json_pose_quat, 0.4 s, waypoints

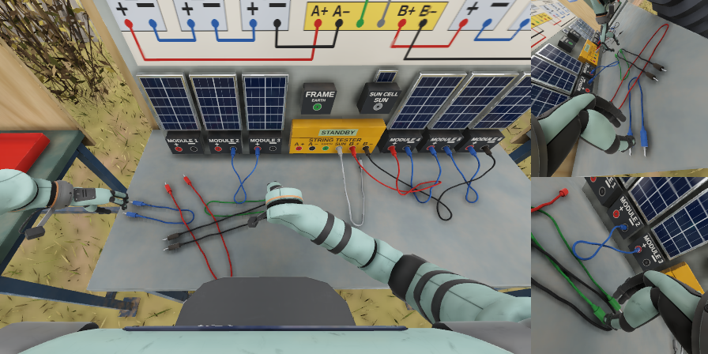R 385 -29 51, 5 -10 -99, 99 16 4, 27, tips 12 19 104, 18 59 105, 3 59 105. L 346 415 89, 13 5 -99, -42 91 -1, 26, tips 13 -20 105, 18 -59 106, 3 -59 105. Base. Head 0 54. Camera 72 2 631, 57 0 -82, 0 -100 0
{"right": {"position": [0.385, -0.029, 0.051], "rotation": [0.053, 0.648, 0.759, -0.022], "gripper": 0.027, "thumb": [0.012, 0.019, 0.104], "index": [0.018, 0.059, 0.105], "middle": [0.003, 0.059, 0.105]}, "left": {"position": [0.346, 0.415, 0.089], "rotation": [0.067, -0.213, 0.975, 0.011], "gripper": 0.026, "thumb": [0.013, -0.020, 0.105], "index": [0.018, -0.059, 0.106], "middle": [0.003, -0.059, 0.105]}, "base": [0.000, 0.000, 0.000], "head": [-0.001, 0.944]}

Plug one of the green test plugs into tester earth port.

{"right": {"position": [0.384, -0.030, 0.024], "rotation": [0.056, 0.654, 0.754, -0.022]}, "left": {"position": [0.346, 0.416, 0.089], "thumb": [0.012, -0.021, 0.105], "index": [0.018, -0.060, 0.106]}}
